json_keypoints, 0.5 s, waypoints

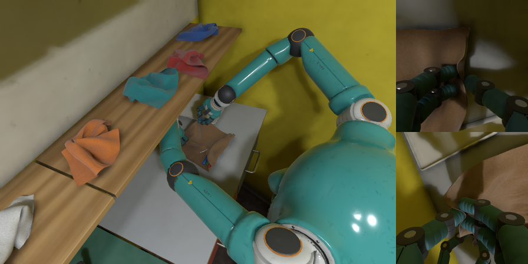R 616 -159 923, 58 6 -81, -81 6 -58, 0, tips 0 -5 146, 12 4 147, -12 4 148. L 660 -51 848, 19 -32 -93, 98 -1 20, 7, tips 0 12 146, 12 -13 147, -12 -12 147. Base. Camera 50 418 1659, 50 -49 -71, -75 -66 -7
{"right": {"points": [545.9, -166.2, 1020.7, 623.7, -159.6, 929.0, 607.4, -158.5, 917.5], "thumb": [0.0, -5.4, 146.0], "index": [11.5, 4.0, 147.5], "middle": [-11.5, 4.3, 148.0]}, "left": {"points": [636.9, -12.1, 959.5, 673.2, -51.0, 851.1, 646.6, -50.8, 845.5], "thumb": [0.0, 11.7, 146.0], "index": [11.5, -13.1, 147.1], "middle": [-11.5, -12.1, 147.0]}, "base": [0.0, 0.0, 0.000]}

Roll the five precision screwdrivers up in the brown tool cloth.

{"right": {"thumb": [0.0, 2.5, 142.8], "index": [11.5, -2.3, 144.4], "middle": [-11.5, -4.4, 144.3]}, "left": {"points": [636.9, -11.9, 959.5, 669.8, -51.0, 850.4, 650.0, -50.9, 846.3], "thumb": [0.0, -4.8, 142.2], "index": [11.5, 1.7, 144.2], "middle": [-11.5, 2.1, 144.1]}, "base": [0.1, 0.0, 0.000]}
